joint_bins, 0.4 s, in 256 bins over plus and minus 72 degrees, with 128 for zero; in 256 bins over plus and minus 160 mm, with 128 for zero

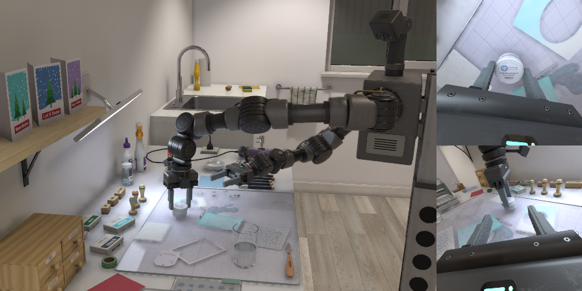R joints 42 -6 -63 66 -5 -6 -146, 603 248 858, 50 86 -11, 87 -50 0, 70. L joints 90 21 -126 32 -66 28 -113, 684 412 810, 4 1 -100, -66 -75 -4, 53. Torso joints 682. Camera -10 1720 1438, 37 -89 -27, -92 -39 1

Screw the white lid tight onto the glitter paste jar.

128 128 128 129 128 127 128 162 128 127 124 127 130 132 130 102 125
